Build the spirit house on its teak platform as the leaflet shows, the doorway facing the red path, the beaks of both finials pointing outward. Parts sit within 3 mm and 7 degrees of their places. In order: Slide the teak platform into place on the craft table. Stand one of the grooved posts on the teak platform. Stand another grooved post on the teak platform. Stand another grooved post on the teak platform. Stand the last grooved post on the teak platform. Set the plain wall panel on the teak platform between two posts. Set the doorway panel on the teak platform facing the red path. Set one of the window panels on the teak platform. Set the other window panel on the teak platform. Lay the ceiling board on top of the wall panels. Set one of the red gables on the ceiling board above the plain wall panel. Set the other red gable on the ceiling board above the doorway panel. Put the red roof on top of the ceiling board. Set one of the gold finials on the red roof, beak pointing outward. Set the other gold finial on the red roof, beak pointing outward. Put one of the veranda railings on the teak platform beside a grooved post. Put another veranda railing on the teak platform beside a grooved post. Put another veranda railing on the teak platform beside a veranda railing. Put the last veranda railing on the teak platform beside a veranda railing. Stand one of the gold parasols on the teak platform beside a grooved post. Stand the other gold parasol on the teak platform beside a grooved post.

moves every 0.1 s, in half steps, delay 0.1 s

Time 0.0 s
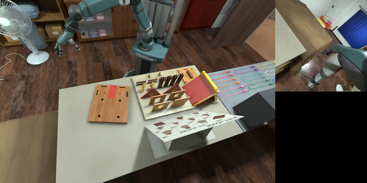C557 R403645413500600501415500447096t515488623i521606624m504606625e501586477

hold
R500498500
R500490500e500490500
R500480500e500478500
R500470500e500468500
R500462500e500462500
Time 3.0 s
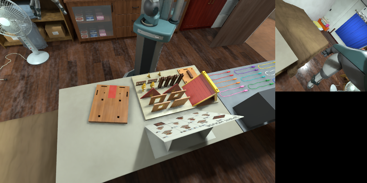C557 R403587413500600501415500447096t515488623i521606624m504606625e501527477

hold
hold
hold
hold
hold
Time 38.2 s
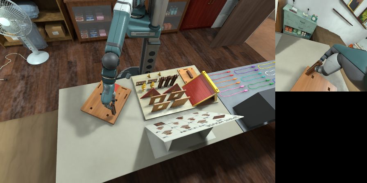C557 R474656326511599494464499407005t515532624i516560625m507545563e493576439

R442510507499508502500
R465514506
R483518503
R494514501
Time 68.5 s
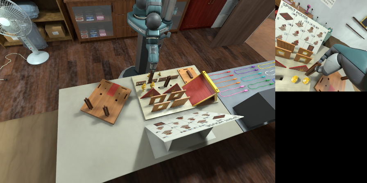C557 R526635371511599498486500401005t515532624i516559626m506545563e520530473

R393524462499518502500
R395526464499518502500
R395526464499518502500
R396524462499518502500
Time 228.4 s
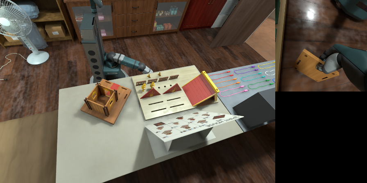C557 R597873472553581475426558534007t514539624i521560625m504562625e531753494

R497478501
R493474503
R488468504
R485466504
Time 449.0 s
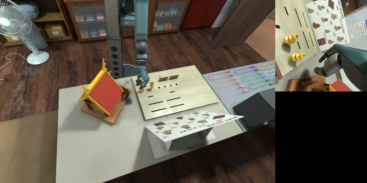C557 R519667367466592479553500415012t515528624i515565626m507543574e514552460

B560498467
B556498468
B552498470
B547498475
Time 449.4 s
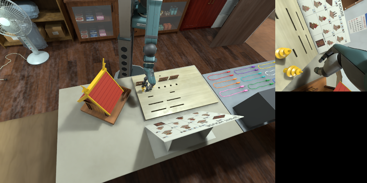C557 R528667362464592482544500410012t515528624i515565626m507543574e532552456

R500500500 B541499478
B536499482
B530499484
R500500500 B523499487
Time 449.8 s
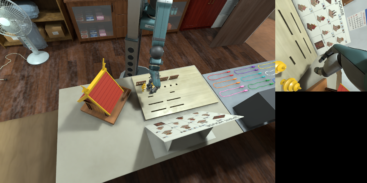C557 R534667359463592485539500408012t515528624i515565626m507543574e544552452

B516499491
B510499494
hold
hold
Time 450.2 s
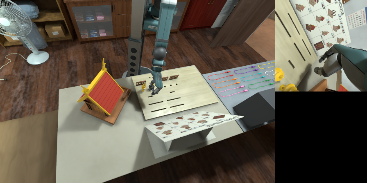C557 R536667358463592485537500407012t515528624i515565626m507543574e548553451

hold
hold
hold
hold
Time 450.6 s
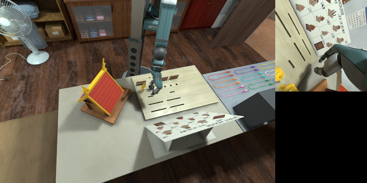C557 R536667358463592485537500407012t515528624i515565626m507543574e547553451

hold
hold
hold
R499504523 B500500500
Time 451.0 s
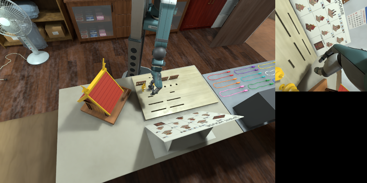C557 R535667359463592485537500407012t515528624i515565626m507543574e547553451

R498508549500502500500
R497510573
R496512589501504498500
R493516597501506498500
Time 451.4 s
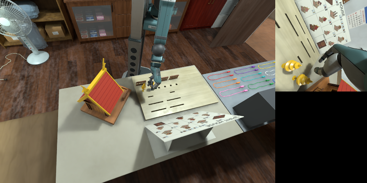C557 R535669373463592486535500406012t515528624i515565626m507543574e547547456

R486520597501506498500
R475530582501510498500
R465538561502512497500
R471540533503508499500
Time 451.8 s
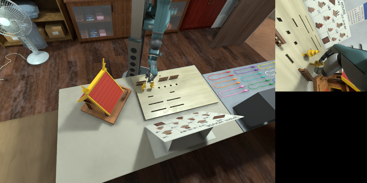C557 R530676391464593489528500404012t515528624i515565626m507543574e544545458

R481534511502504501500
R491522503
R497508501500502500500
hold
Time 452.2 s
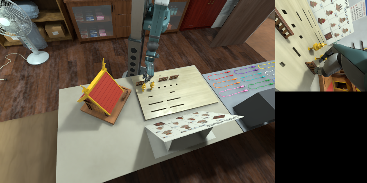C557 R528680392464593490527500404012t515528624i515565626m507543574e542548456

R500500500
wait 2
R498510499
R498520499
R500520500
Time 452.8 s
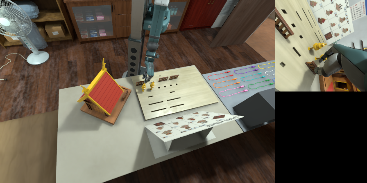C557 R528682392464593490527500404012t515528624i515565626m507543574e542550454

R500516500500498500500
R500508500
hold
R500502500500500500500
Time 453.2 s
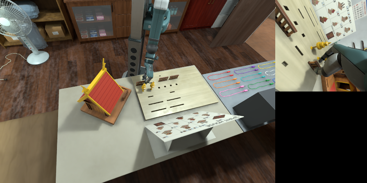C557 R528685392463593490527500404012t515528624i515565626m507543574e541551453

hold
hold
hold
R501498503t500504500i501494500
hold
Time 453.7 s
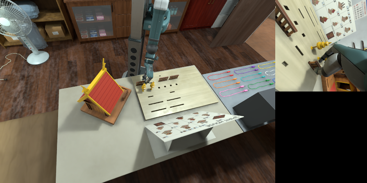C557 R528685392463593490527500404011t515528624i515565626m507543574e541551453

R501500503i501494500
Rt500503500i501494500
Rt500503500i501494500
Rt499503500i500494499
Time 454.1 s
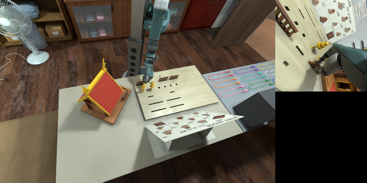C557 R528685392463593490527500404003t515532624i516558626m507543574e541551453

Rt500504500i500494499
R500496500t500499500i500498499
R500482500t501504499i501495499m500500499
R502464501t501508497i502492497m500500497
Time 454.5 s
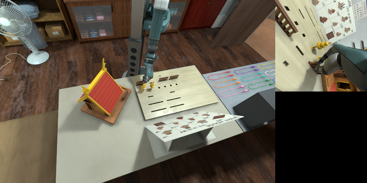C557 R528683393463593490527500404000t515533624i516554626m507543574e542550454

R507446504500498500500t501510497i502492497
R517440511500496500500i501491497m500500497
R545452530500490500500m500500497
R573470546500484500500m500500497
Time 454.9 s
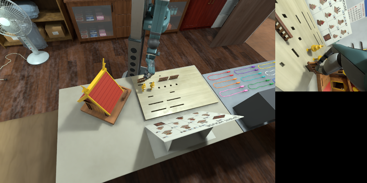C557 R531673394463592489529500404000t515535624i517553626m507543571e545541462

R589482547500480500500m500500497
R595486537500478500500
R599488510500476500500m500500497
R599488482500476500500
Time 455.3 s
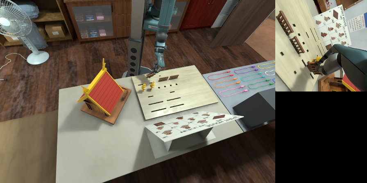C557 R550669403465592483544500410000t515535624i516553626m507543568e554536467

R591490460500478500500m500500497
R580492455500482500500
R562494462500488500500
R545494472498492499500m500501498
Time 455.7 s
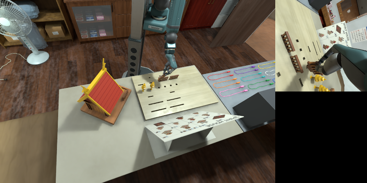C557 R568667395468592478557500418000t515535624i516553626m507543564e561537466

R526496486
hold
hold
hold
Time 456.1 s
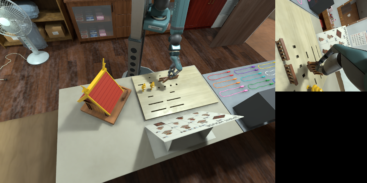C557 R572666392469592476559499419000t515534624i516553626m507544563e563538465

B499500501
B495500502
B489500504
B482500505
B476500507
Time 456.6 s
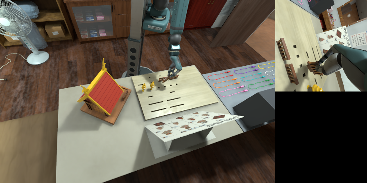C557 R571666393469592476560499420000t515534624i516553626m507544563e559538467

B471500508
B467500510
B461500512
B456500515
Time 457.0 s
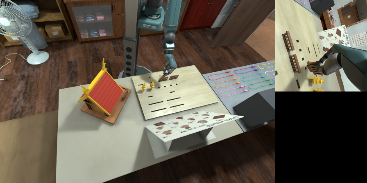C557 R561666397470592475562499422000t515534624i516553626m507544563e546538470

B452499517
B448499519
B443499519
B439499520
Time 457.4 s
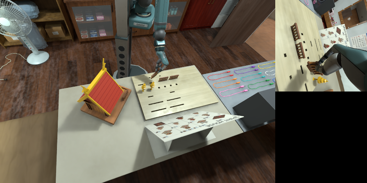C557 R544666404471592473567499426000t515534624i516553626m507544563e527538476

B437499522
B434499523
B432498524
B430498525
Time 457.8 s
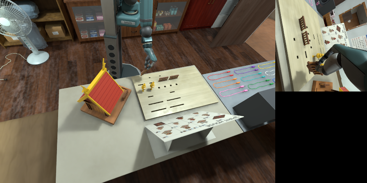C557 R524666410473592471572499431000t515534624i516553626m507544563e502538481

B429498524
B427499523
B427498524
B427498526
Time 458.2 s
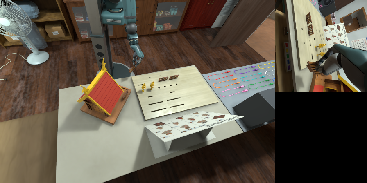C557 R504666415475592470576499435000t515534624i516553626m507544563e474538484

B428498525
B429498523
B431498523
B432499522
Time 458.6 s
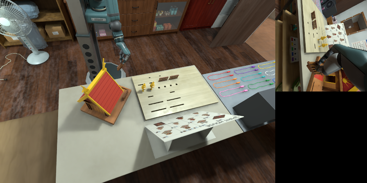C557 R479666419478592468582499442000t515534624i516553626m507544563e446538486

B435499521
B438499522
B442499522
R502500501502500501500 B445499520
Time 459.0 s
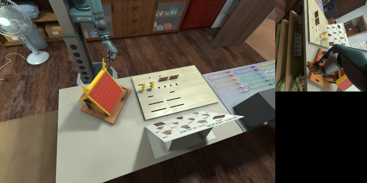C557 R459666421480592466585499448000t515534624i516553626m507544563e422538485

B449499518
R501500498 B453499516
B458499514
B464499512
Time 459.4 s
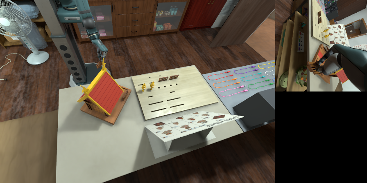C557 R445666421481592466588500452000t515534624i516553626m507544563e403538483

B469499510
B474499507
B479500505
B485500504
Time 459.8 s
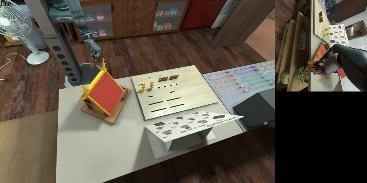C557 R435666421482592465589500455000t515534624i516553626m507544563e393538482

B492500504
hold
hold
hold
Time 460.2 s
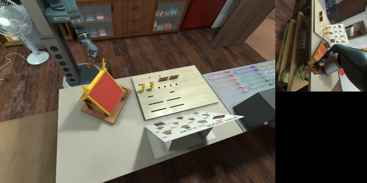C557 R433666421483592465589500455000t515534624i516553626m507544563e391538482

hold
hold
hold
R511506481497498501500
